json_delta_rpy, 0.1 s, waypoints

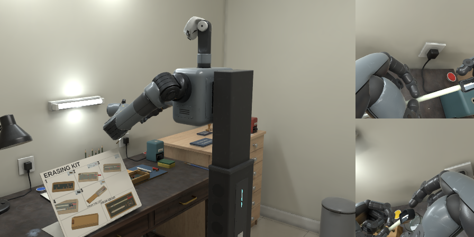R 622 -123 291, -9 88 -46, 95 -6 -31, 25, tips 16 17 123, 26 75 125, 6 43 75, -13 40 66. L 621 -42 245, -20 -76 -61, -93 -5 36, 0, tips 16 -36 108, 24 -52 110, 6 -45 63, -14 -44 56. Base. Camera -901 1301 696, 64 -75 -19, -76 -65 0

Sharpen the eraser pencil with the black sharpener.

{"right": {"position": {"x": 4.1, "y": -1.8, "z": -2.6}, "rotation": {"roll": -0.7, "pitch": -29.2, "yaw": 14.7}, "grip": 0.27, "thumb": {"thumb_x": -0.1, "thumb_y": 0.1, "thumb_z": 0.0}, "index": {"index_x": 0.1, "index_y": -0.3, "index_z": 0.0}, "middle": {"middle_x": 0.0, "middle_y": 0.0, "middle_z": -0.5}, "ring": {"ring_x": -0.2, "ring_y": 0.1, "ring_z": -1.0}}, "left": {"position": {"x": 0.4, "y": 0.5, "z": -0.6}, "grip": 0.01, "thumb": {"thumb_x": 3.9, "thumb_y": -10.2, "thumb_z": -5.1}, "index": {"index_x": -1.0, "index_y": 11.9, "index_z": -8.9}, "middle": {"middle_x": 0.0, "middle_y": -0.6, "middle_z": -0.2}, "ring": {"ring_x": 0.0, "ring_y": 0.0, "ring_z": 0.1}}, "base": {"forward": 0.2, "left": 0.0, "turn_left": 0.1}}
